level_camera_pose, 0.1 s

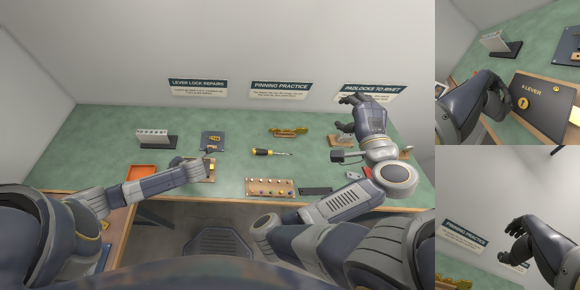R 382 385 355, 8 64 76, 7 -77 64, 50, tips 15 14 124, 21 79 126, 4 79 125, -12 80 122, -28 82 109. L -152 705 299, 0 100 1, 77 1 -64, 0, tips 20 -41 105, 19 -52 108, 7 -45 62, -10 -43 56, -22 -42 51. Base. Head 3 58. Camera 739, 0 85 53, 100 0 0
R595596339508564576507423564050t500500500i500500500m500500500r500500500l500500500 L462676325500600501577501436000t500500500i500500500m500500500r500500500l500500500 B500500500 E500500

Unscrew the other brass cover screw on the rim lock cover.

Rl500500499 L462676323500600500586500449000t499504501i500497501r500501501
